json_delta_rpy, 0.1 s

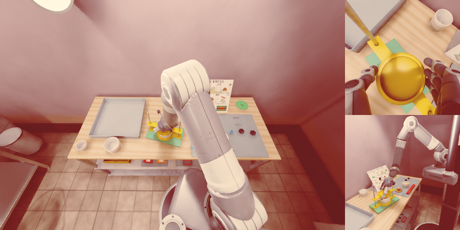R 449 404 136, 34 31 -89, 78 -62 8, 120, tips 0 -76 176, 30 62 179, 0 67 178, -30 73 177. Base. Head 19 55. Camera 8 181 980, 54 19 -82, 33 -94 0

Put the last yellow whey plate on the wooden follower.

{"arm": {"grip": 0.83, "thumb": {"thumb_x": 0.0, "thumb_y": -4.6, "thumb_z": -0.4}, "index": {"index_x": 0.0, "index_y": 3.6, "index_z": 0.2}, "middle": {"middle_x": 0.0, "middle_y": 4.6, "middle_z": 0.0}, "ring": {"ring_x": 0.0, "ring_y": 4.7, "ring_z": -0.3}}}
